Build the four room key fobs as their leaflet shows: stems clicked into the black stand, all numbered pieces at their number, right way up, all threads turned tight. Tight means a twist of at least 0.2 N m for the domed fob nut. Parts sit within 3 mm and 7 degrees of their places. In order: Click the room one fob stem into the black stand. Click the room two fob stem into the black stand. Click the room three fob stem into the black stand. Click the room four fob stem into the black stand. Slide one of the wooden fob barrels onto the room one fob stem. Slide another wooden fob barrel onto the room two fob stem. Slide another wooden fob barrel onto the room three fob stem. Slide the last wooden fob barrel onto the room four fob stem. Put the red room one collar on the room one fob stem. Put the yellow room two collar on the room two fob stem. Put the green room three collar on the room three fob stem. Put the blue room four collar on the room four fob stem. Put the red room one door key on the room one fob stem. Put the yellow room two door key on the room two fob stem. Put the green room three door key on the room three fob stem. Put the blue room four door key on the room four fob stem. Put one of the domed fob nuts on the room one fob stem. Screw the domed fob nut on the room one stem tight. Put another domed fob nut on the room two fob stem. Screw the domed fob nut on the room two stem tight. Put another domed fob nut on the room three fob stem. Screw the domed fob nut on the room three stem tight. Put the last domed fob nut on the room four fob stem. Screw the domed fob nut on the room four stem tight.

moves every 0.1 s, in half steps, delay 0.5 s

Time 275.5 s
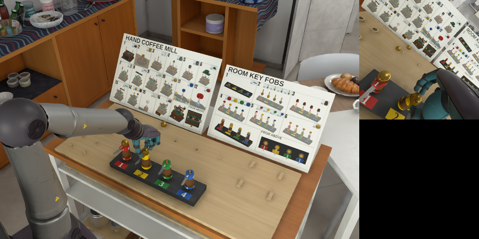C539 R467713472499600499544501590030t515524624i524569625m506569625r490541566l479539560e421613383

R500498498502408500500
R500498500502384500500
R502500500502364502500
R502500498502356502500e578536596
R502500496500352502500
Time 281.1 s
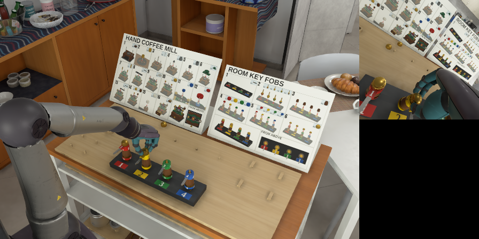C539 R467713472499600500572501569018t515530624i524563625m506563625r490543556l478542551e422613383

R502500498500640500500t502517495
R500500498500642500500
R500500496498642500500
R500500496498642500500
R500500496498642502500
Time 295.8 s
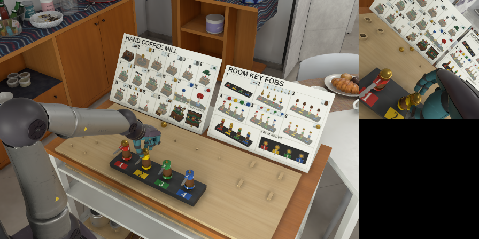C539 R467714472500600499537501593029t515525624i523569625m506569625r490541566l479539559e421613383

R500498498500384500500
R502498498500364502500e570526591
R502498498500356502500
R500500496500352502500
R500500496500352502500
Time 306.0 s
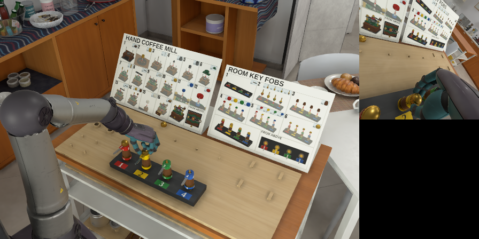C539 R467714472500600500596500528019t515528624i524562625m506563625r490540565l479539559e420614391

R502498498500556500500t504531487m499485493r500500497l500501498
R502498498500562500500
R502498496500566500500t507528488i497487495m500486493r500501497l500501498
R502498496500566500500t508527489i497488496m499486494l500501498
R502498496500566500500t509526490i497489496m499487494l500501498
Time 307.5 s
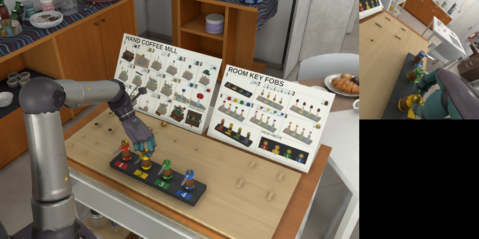C539 R467714473500600500568500427017t511530623i524560625m506563625r490542556l478542551e419622417

Rt509520493i498491497m500489495
Rt503507498i499497499m500496498
R500498496500494500500t500499500i500501500m500501500
R500498496500476500500t500497500i500503500m500503500
R500498496500454500500t500496500i500505500m500506500
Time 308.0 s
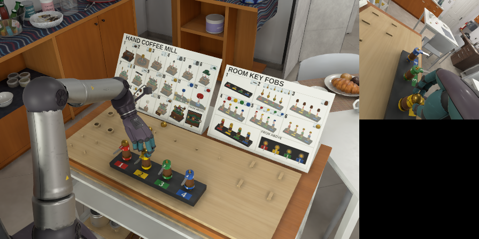C539 R467714473500600500564500423017t511530623i524560625m506563625r490543556l478542551e419622419

R500498496500428502500t502496500i500507500r500500503l501498503
R498498498500410502500t503497500i499506500m500503500r500499504l500499503
R498498498502398500500i499503500r500498507l501498505
R498498498502394500500t502500500r500499504l500499503
R498498498502392500500r500500504
R498498498500398500500r500500502l500500502
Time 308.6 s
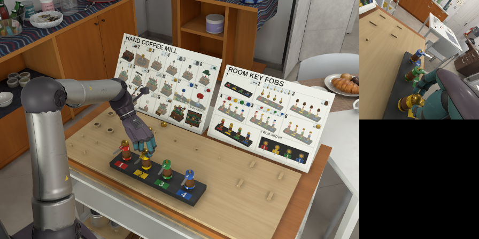C539 R467714472500600500576500435025t511526624i525565625m506568625r490543556l478542551e419620413

R498498496500428498500r500500502
Rr500500502
Rr500500502l500500502
R500498500502498500500
Rr500499501
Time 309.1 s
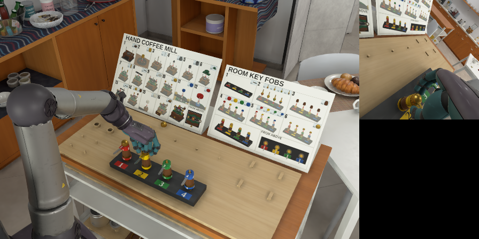C539 R467714472499600500600501506030t514524624i524569625m506569625r490541563l478540556e420614395

Rl501499501
Rt501510500i500491500m500495500
hold
R500500498500502500500i500496500
Rt500497500i500501500m500495500
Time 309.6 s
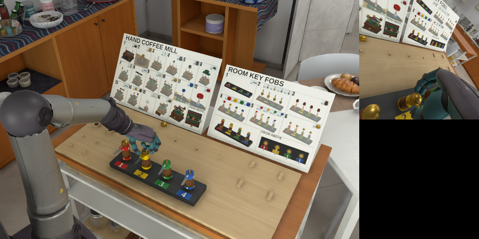C539 R467714472500600500596500529030t514524624i524569625m506569625r490541566l478540559e420614391

Rm500495500
R502500498500502500500t501507498i499496499m500498499l500500499
Rt502520494i499490497m500493496r500500497l500500498
Rt503528491i498486496m499490495l501500497
R500498498500510500500t502524492i498489496r500500497
R502498498500526500500r500500497l501501497
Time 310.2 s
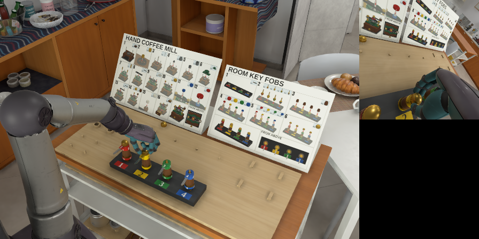C539 R467714472500600500596500528022t515528624i524564625m506564626r490540566l479539560e420614391

R502498498500546500500t503523492i498488496r500500497
R502498496500564500500t504524491m500489495r500500497l500500498
R502498496500576500500t506528490i498487496m500488495r500500497l500500498
R502498496500580500500t508531488i497486495m500486494l500500498
R500498496500568500500t508532486m499485493r500501497l500501498
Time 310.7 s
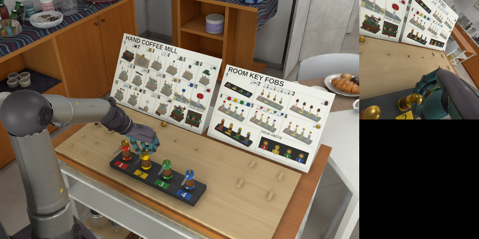C539 R467714472500600500597500525017t514530624i524562625m506563625r490540563l479539557e420614393

Rl500501498
R500498496500518500500t510530488m499486494
R500498494
Rt511529489i498487495r499501499l500501499
Rt510528489m499487494
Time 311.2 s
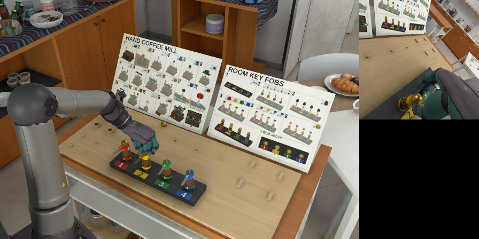C539 R467714473500600500597500476017t511530624i524561625m507563625r490540559l479540553e419617405

Rt508521493i498491497m499490496r500501499
R500498496500498500500t502507498i499497499m500497499r501500500
R502498496500492500500t499499500i499501500m501501500r501499501l500499501
R500498496500476500500t499497500i499503500m501503500r500499501
R500498496500456500500t500496500i500505500m500505500
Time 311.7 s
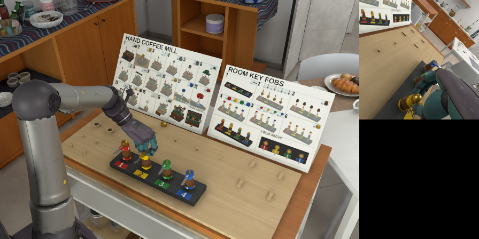C539 R467714473500600500593500464017t511530624i524561625m506564625r490541557l478541551e419617407

R500500496500438500500t502495500i500506500m500506500r499500503l501498502
R500500498500428500500t503497500m500503500r500499504l501499505
R498498498500426500500t503499500r500500507
R498498498500428500500r500500505l500500503
R498498496502450500500l500500502
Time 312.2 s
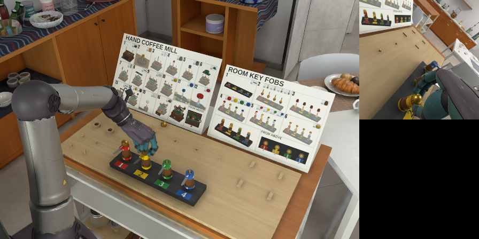C539 R467714472500600500596500471023t511527624i524564625m506565625r491541557l478541552e419616404

R500498496502474500500r500500502l500500502
Rt501500500
Rl500500502
hold
hold
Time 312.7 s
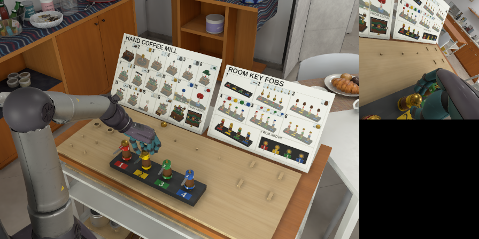C539 R467714472500600499598500522030t514524624i524569625m506569625r490540564l479539557e420614392

R500500498t500509500i500496500m500491500
hold
R500500498500502500500t500504500i500495500m500495500
Rt500498500i500495500m500501500
Ri500495500
R500500498500502500500t501507499i499498500m500496499
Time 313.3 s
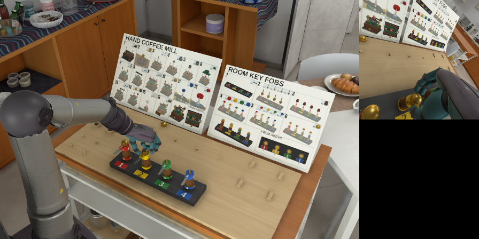C539 R467714472500600500596500529028t515525624i524568625m506568625r490540566l478539560e420614391

Rt502519494i498493497m499490496r500501498l501500498
R500498498500504500500t502521494i498492497m499490496r500500497
R500498498500518500500t503522492i499490496m499489495l501501497
R502498498500536500500t503524491i499488496m500488495r500500497l501500497
R502498498500556500500t504527489i498487495m500486494r500500497
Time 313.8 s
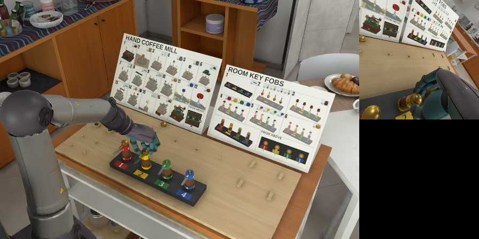C539 R467714472500600500596500528022t515527625i524563626m506564625r490540566l478539560e420614391

R502498498500570500500t506530488i497486495m500484493l500500498
R502498498500578500500t508532487r500500497l500500498
R502498498500578500500i497486495l500500498
R500498496500556500500r499501497l500501498
Rt511530488i498489496l500501498
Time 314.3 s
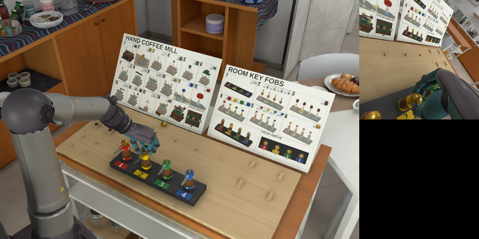C539 R467714472500600500599500510017t512530624i525562625m506563625r491540561l479539556e420614395

Rt513529489i498490496
Rt514527490m498485493r500501499l500501498
Rt514526490i497491496
Rt513525491i497491497m498486494r500501499
Rt506513496i499495498m500493497
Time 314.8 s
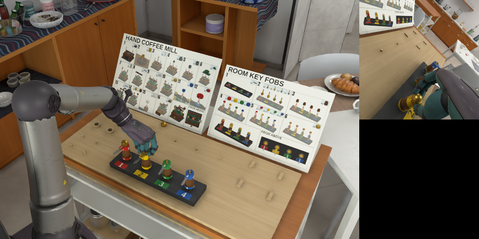C539 R467714473500600500594500465016t508531623i524560624m507563625r490541558l479540553e419617406

Rt498500500i501499500m501500500r500499500l500499501
Rt498498500i501502500m501502500r500499501
Rt499496500i500504500m500504500
Rt501495500i500506500m500505500r500499502l501500502
Rt504496500i499507501r500499504
Ri499504501m500502500l501499505
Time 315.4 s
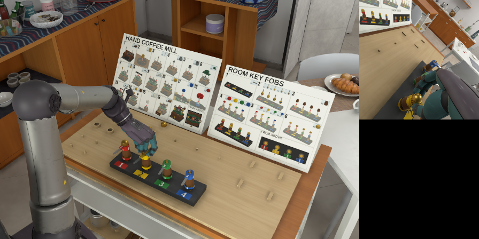C539 R467714473500600500593500464018t511530624i525561624m507564625r490542556l478541551e419617407

Rt504500501r500501505
Rt502501500m499500500r500501504l500499502
Rr500501503l500500502
Rr500500502l500500502
Rr500500502
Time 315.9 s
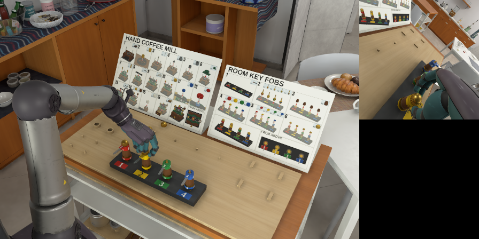C539 R467714472500600500593500464030t513524624i524569625m507569626r490540560l479540554e419617407

Rl500500502
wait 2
Rt501495501i500504500m500504500
R500496498
Rt500496500
hold
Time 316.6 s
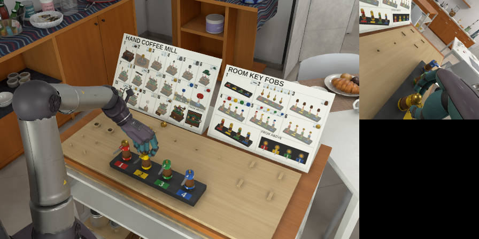C539 R467714472500600500593500464029t514525624i524569625m506569626r490541566l478539560e419617407

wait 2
R500492496
R500478496
R499464512500496500500
R498454540500486500500
R497462574500466500500
R496482600500442500500
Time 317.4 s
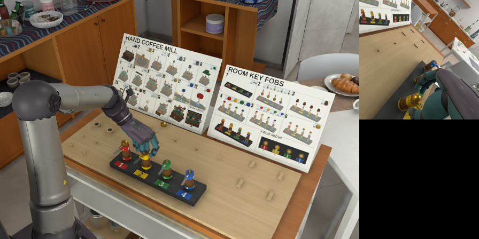C539 R467714472500600500593500464038t515520624i524573626m506573626r490541566l478539560e419617406

R495502610500422500500
R493514608500412500500
R493522602502406500500
R494528596502404500500
R494532592502404500500
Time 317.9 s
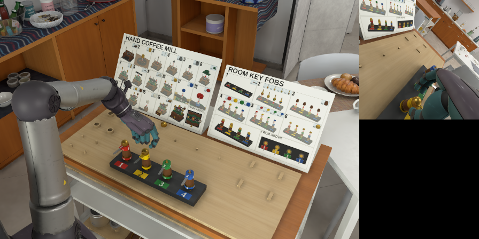C539 R467707481500600500597500476038t515520624i524573626m506573626r490541566l478539560e419618408

R494538590502404500500
R494544590504406500500
R494552592504406502500
R496560594504412502500
R498568592504424502500
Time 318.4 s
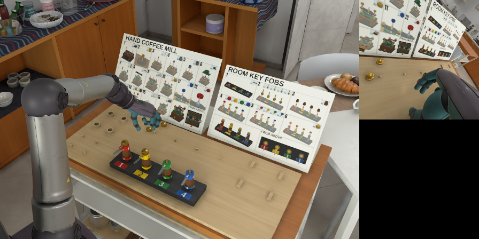C539 R465711504500600499591501541038t515520624i524573626m506573626r490541566l478539560e424620414

R499566574504446500500
R498558546504470500500
R497540522
hold
hold
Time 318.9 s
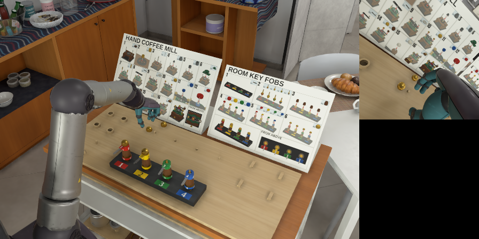C539 R464722524500600498545501589038t515520624i524573626m506573626r490541566l478539560e442629424

hold
hold
R500510498
R500520498
R500526498
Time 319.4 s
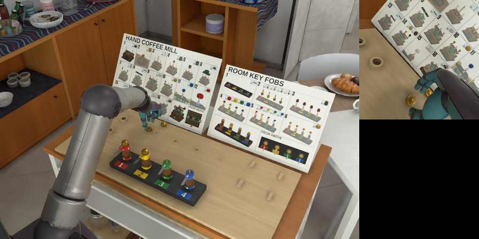C539 R464732533500600500528500596038t515520624i524573626m506573626r490541566l478539560e448635430

R502526500
R502522498
R500516498
R500508498
hold
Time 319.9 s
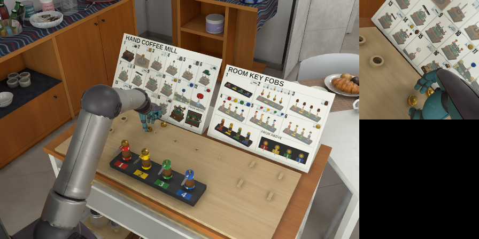C539 R464735533500600500528500596038t515520624i524573626m506573626r490541566l478539560e448636431

R500500498
hold
Rm500501500
hold
Rt500505500i500495500m500495500
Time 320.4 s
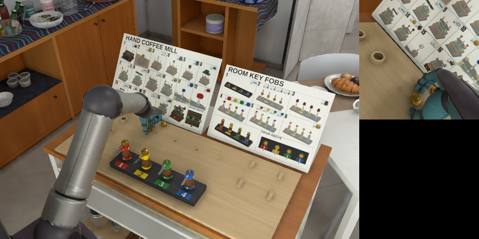C539 R464738533500600500528500596038t515520624i524573625m506573625r490541566l478539560e449637433

hold
Ri500494500
Rt500504500i500494500m500495500
Rt500503500i500494500m500495500
Rt500503500i500493500m500495500
Rt500504500i499493499m500495500
Rt500499500i499492499m500499500
Rt500499500
Rt501507498m500496498r500500499l501500499
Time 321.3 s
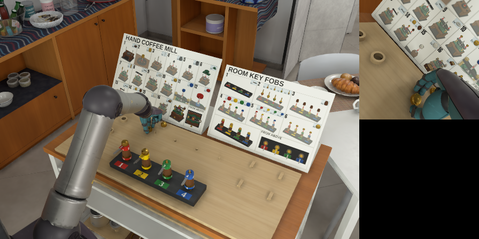C539 R464738533500600500528500596026t515526624i524568626m506567625r490541566l478539560e448637433

Rt502517496i499494498m500493497r500500497l501500497
Rt502521494i499491497m500491496
R500492496r500500497
R500478496i498489496m500490496r500500497l500500498
R505456482500490500500l500500498
